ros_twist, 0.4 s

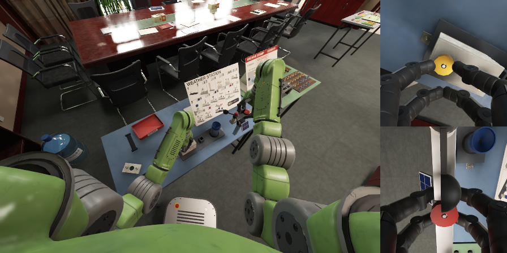R 575 -246 273, 0 0 -100, 78 63 0, 16, tips 19 -15 145, 18 17 145, -18 17 145, -18 -16 145. L 423 70 120, 0 0 -100, 89 -45 0, 19, tips 18 18 146, 18 -18 147, -18 -6 142, -18 6 142. Base. Camera 105 7 800, 56 6 -83, 10 -99 0

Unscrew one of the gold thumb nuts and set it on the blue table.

right_twist: {linear: {x: 0.000, y: 0.000, z: 0.000}, angular: {x: 0.00, y: 0.00, z: 0.00}}
right_gripper: {position: 0.002}
right_thumb: {thumb_x: 0.000, thumb_y: 0.000, thumb_z: 0.000}
right_index: {index_x: 0.000, index_y: 0.000, index_z: 0.000}
right_middle: {middle_x: 0.000, middle_y: 0.000, middle_z: 0.000}
right_ring: {ring_x: 0.000, ring_y: 0.000, ring_z: 0.000}
left_twist: {linear: {x: 0.042, y: 0.003, z: 0.000}, angular: {x: 0.01, y: -0.01, z: 2.25}}
left_gripper: {position: 0.005}
left_thumb: {thumb_x: 0.000, thumb_y: 0.000, thumb_z: 0.000}
left_index: {index_x: 0.000, index_y: 0.000, index_z: 0.000}
left_middle: {middle_x: 0.000, middle_y: 0.000, middle_z: 0.000}
left_ring: {ring_x: 0.000, ring_y: 0.000, ring_z: 0.000}
cmd_vel: {linear: {x: 0.000, y: 0.000}, angular: {z: 0.000}}
